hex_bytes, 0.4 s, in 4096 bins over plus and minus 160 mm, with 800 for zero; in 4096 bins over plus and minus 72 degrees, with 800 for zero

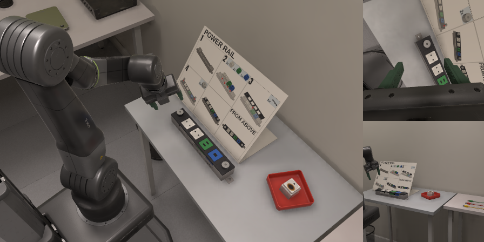R -42 825 712, 23 93 29, 93 -30 22, 80. Camera 1005, 0 80 61, 100 0 0

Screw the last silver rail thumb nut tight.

done
